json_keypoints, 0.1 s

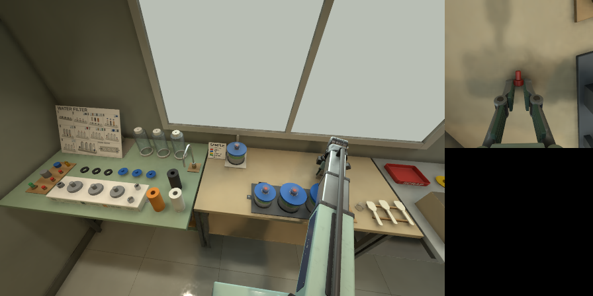R 728 -282 18, 0 0 -100, -97 26 0, 15. Base. Camera 38 181 801, 73 9 -67, 13 -99 0
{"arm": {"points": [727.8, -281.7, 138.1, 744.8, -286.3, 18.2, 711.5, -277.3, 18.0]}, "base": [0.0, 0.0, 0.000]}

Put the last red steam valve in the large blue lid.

{"arm": {"points": [726.8, -281.9, 162.1, 741.0, -285.6, 42.1, 713.3, -278.2, 42.1]}, "base": [0.0, -0.2, 0.000]}
